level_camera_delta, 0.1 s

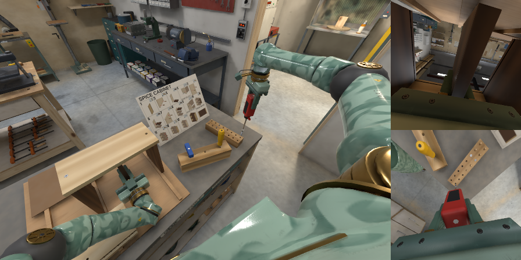R 262 407 582, 2 100 1, -18 0 98, 42. L -301 558 320, -66 -10 74, -75 -1 -67, 16. Base. Head -30 45. Camera 1553, 0 71 71, 100 0 0

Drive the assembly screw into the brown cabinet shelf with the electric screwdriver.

R500498499500500500460 L499503499502500501485 B500500500 E501500
